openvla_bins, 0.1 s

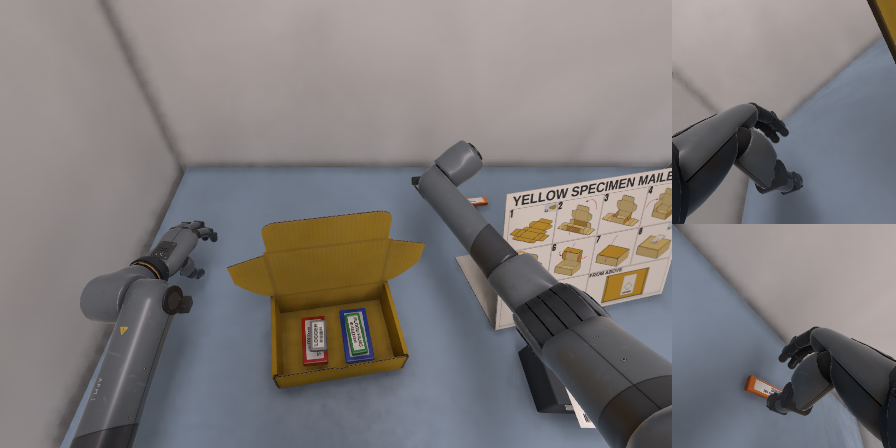R 297 -99 855, 29 56 78, 9 -82 56, 52, tips 17 13 124, 27 81 125, 6 81 124, -16 81 121. L -289 66 701, 8 26 96, -15 96 -25, 60, tips 17 -8 124, 27 -85 125, 6 -85 125, -16 -85 121. Base. Head 0 50. Camera 1454, 0 -64 -77

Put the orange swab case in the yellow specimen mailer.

128 128 128 128 128 128 137 128 128 128 128 128 128 128 128 128 128 128 128 128 128 128 128 128 128 160 128 128 128 128 128 128 128 128 128 128 128 128 128 128 128 128 128
